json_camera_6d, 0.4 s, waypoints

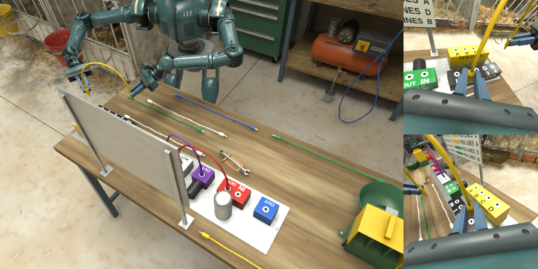R -538 -212 1361, 47 86 -22, -87 40 -27, 14. L -317 -189 1335, -77 63 9, -46 -65 60, 14. Base. Camera 1889, -6 -65 -76
{"right": {"position": [-0.538, -0.212, 1.361], "rotation": [0.145, -0.320, -0.936, -0.873, 0.404, -0.273], "gripper": 0.014}, "left": {"position": [-0.317, -0.189, 1.335], "rotation": [-0.432, -0.421, -0.798, -0.465, -0.654, 0.597], "gripper": 0.014}, "base": [0.000, 0.000, 0.000]}

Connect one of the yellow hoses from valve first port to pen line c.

{"right": {"position": [-0.559, -0.136, 1.330], "rotation": [0.147, -0.313, -0.938, -0.875, 0.400, -0.271], "gripper": 0.000}, "left": {"position": [-0.356, -0.150, 1.354], "rotation": [-0.435, -0.421, -0.796, -0.465, -0.651, 0.599], "gripper": 0.000}, "base": [0.000, 0.000, 0.000]}
